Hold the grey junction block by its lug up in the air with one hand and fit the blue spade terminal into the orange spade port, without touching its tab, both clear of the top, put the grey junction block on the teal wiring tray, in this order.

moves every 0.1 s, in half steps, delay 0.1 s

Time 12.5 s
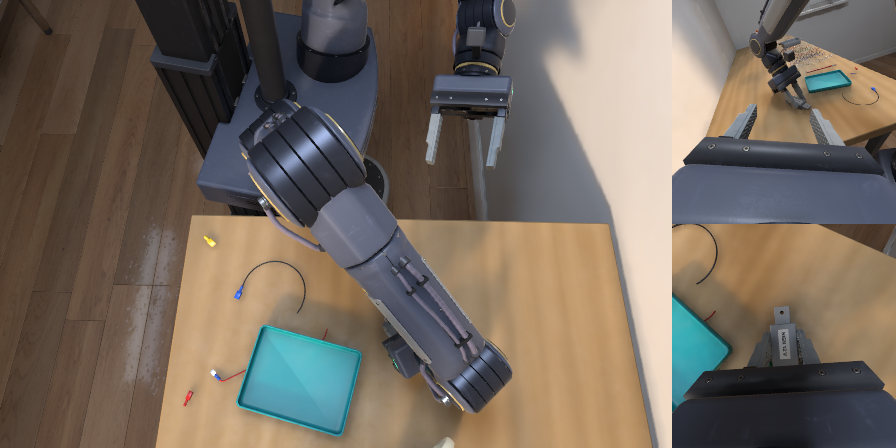C567 R521699289474586543586501550035e490602307 L541658337479526406409530529077e539596454

R497454501499504497500 L484506474503506495487
R496454500500510496500 L479508467504506493500
R495460497499518493500 L477510461504508493496
R492470494497526489500 L475512460504508493500
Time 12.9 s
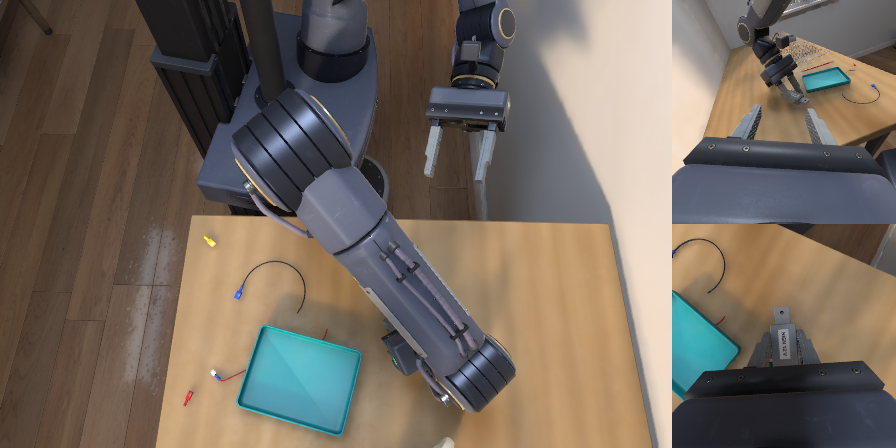C567 R520691289477587544588499547035e486599310 L539660331476529407411532533064e540597449

R490478493497532487500 L476512459502508492495
R490486493497536485500 L475510460503508490500
R490488493497536485500 L475510460505508491496
R490488493497536485500 L477510461505508491500
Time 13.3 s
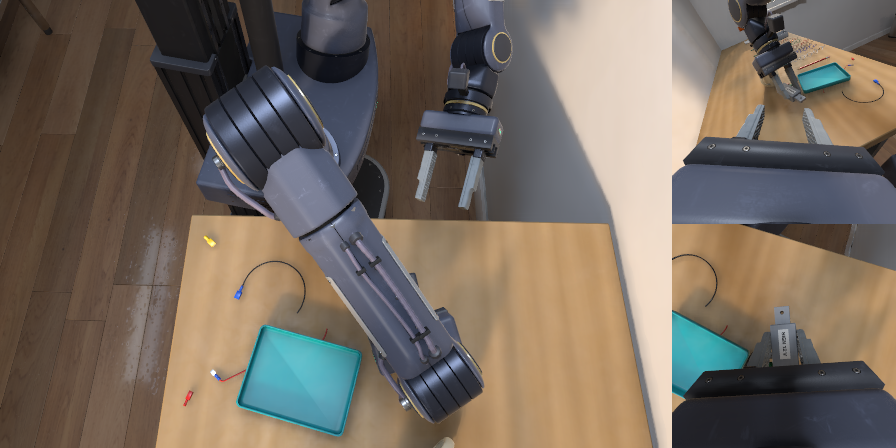C567 R519686287495589545596492527035e479596314 L534662322472532409415536539055e542599440

R490488493497536485500 L478512459504508493496
R491488491497536485500 L478512459504508493500
R489486490497536485500 L476512459505510491497
R489486490497536485500 L477510461503508490500
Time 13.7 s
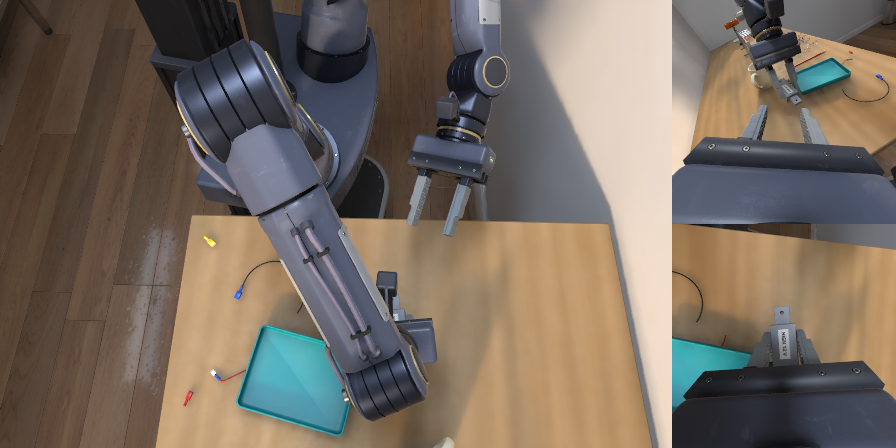C567 R517684285516589542598481502035e473593320 L529665313469537412420539545047e541601431

R488486489497536485500 L477510461502508492500
R488486489497536485500 L477512461503506495500
R488486489497536485500 L478514459503504495500
R488486489497536485500 L480516460
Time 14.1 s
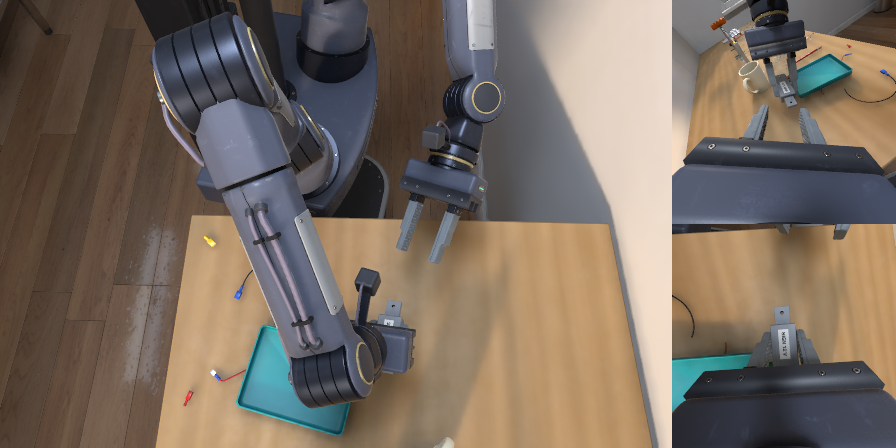C567 R515682282536587533593471477035e468591326 L525668304466541415425543551044e538604421

R488486489497534485500 L482516461501502498500
R489488490496532487500 L483516467
R491490491497528489500 L485512472
R492492494497520492500 L489510478
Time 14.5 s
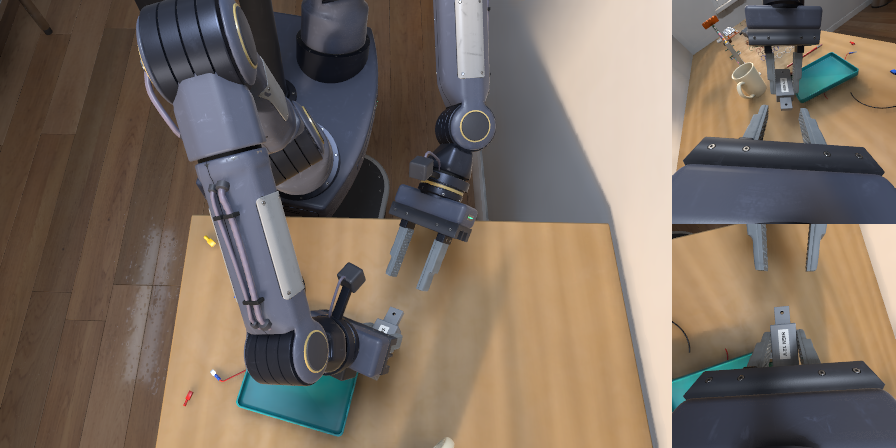C567 R513679279552583520580460456035e465589332 L521672296465543417427543553044e537607413

R495494497498512495500 L493504487
R498494499499506497500 L497502496
R497496501 L497498501
hold
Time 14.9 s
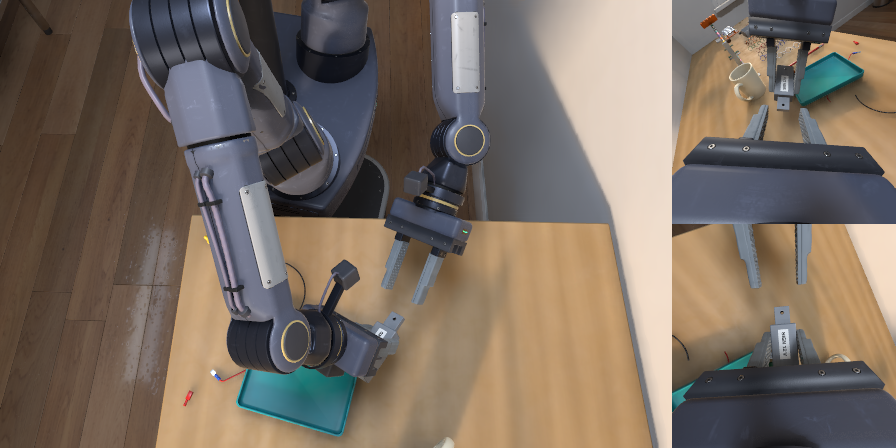C567 R512678278557581513573457448035e463588335 L519673292465542416427543553044e536609410

hold
L498500499
L495504493
L493508483
L490510477498500499489
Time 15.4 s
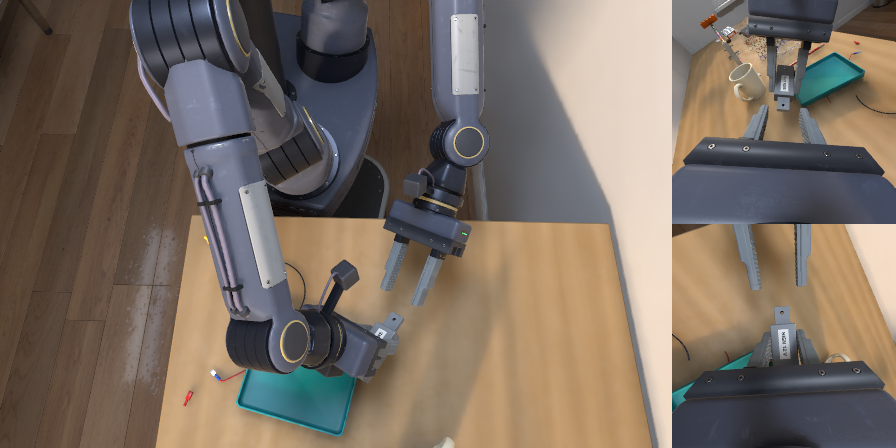C567 R512678278557581513573457448035e463588335 L519674292465542416427543553044e536610409

L487512473
L487514473
L490512477
L492508485
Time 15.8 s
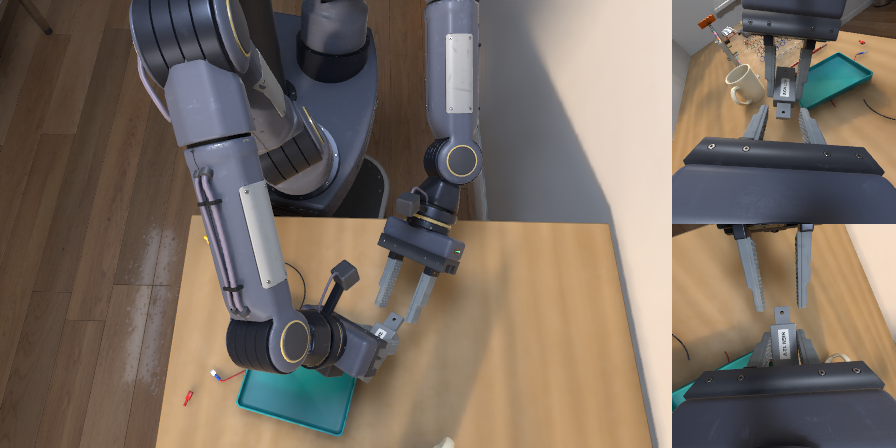C567 R512678278557581513573457448035e463588335 L517677286465542416427544552044e535614403

L493502492
L496502495
hold
hold
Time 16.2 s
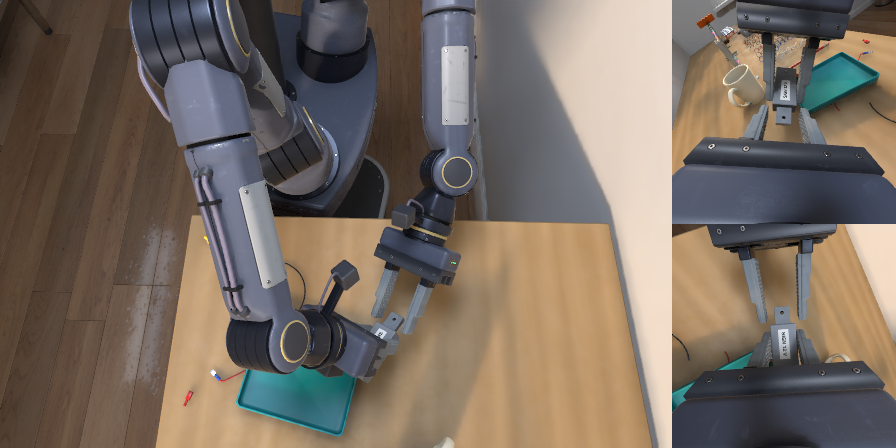C567 R512678278557581513573457448035e463588335 L516678283465542416427544552044e534615401

L498496504499498502467
hold
L499498502500500500500
L499498502
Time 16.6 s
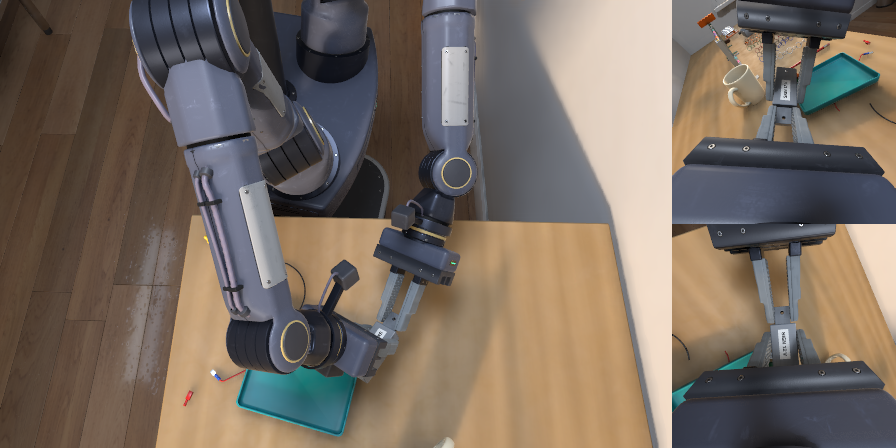C567 R512678278557581513574457448035e463588335 L516678283466542416426543552021e535616401

hold
hold
R498498504500500500518
hold
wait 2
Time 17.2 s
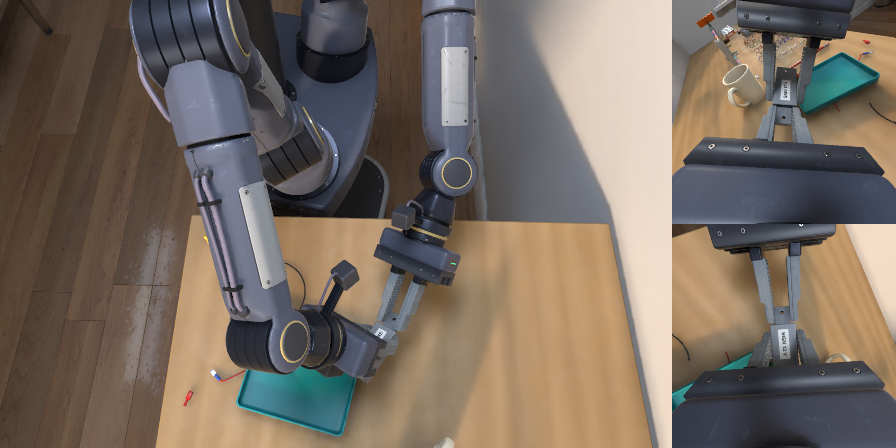C567 R512678278557581513573457448035e463588335 L516678283465542416426543552021e534616401

hold
hold
R497496501
R493490501
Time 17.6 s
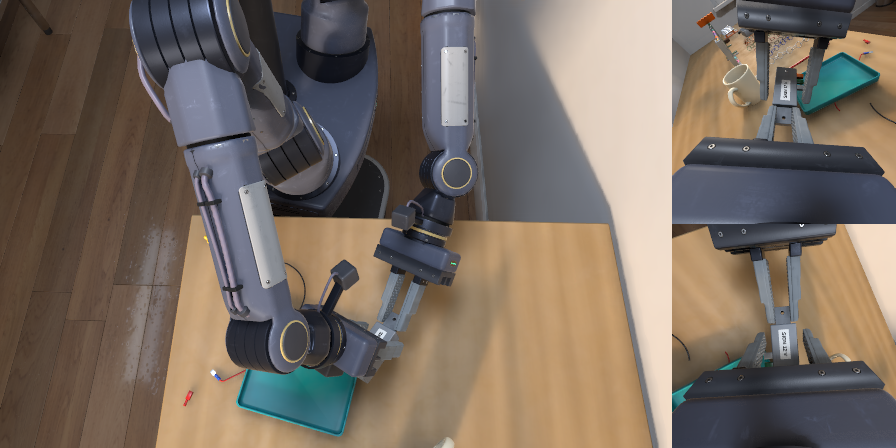C567 R512678278557581513573457448053e463588335 L516678283465542416426544552021e534616401

R485482499497498501507 L495496504
R474474498496496500500 L493496510
R464470495494490504500 L486494518e500492509
R455472495490484506500 L483494525e503488515
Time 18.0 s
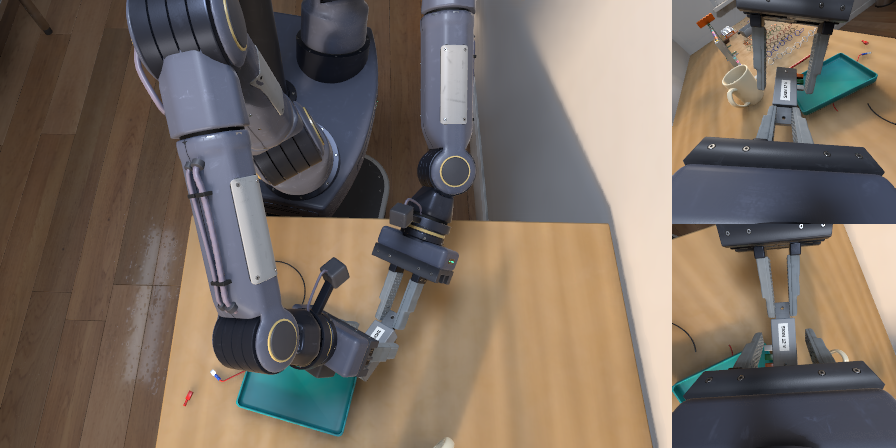C567 R508674277556582512575456450060e462588337 L515678284465542416426544552021e534615401

R451480495486478506500 L480494526e507488517
R446488495482474509500 L481494524e508490515
R444492491479470510500 L485496520e505494512
R444496491480470512500 L492496512
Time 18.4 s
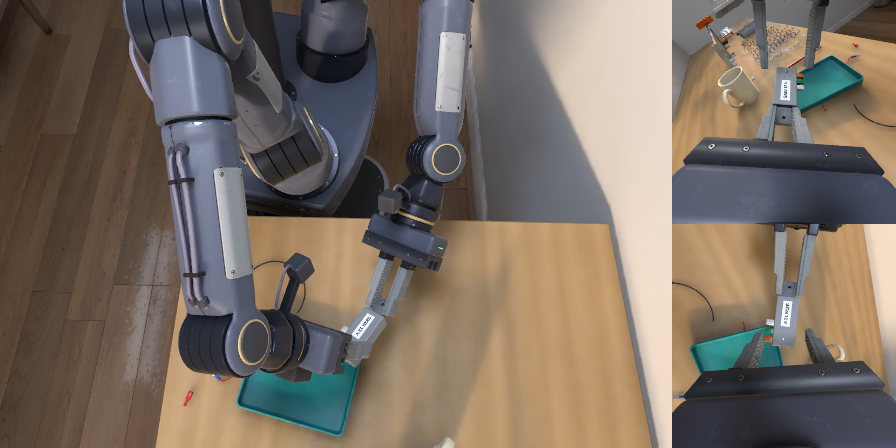C567 R498671276550586512584456468060e462587339 L511677288465542416426544552021e536613405

R442500490480470512500
R443500493478470511500
R443502493479470510491
R444504491478470511500
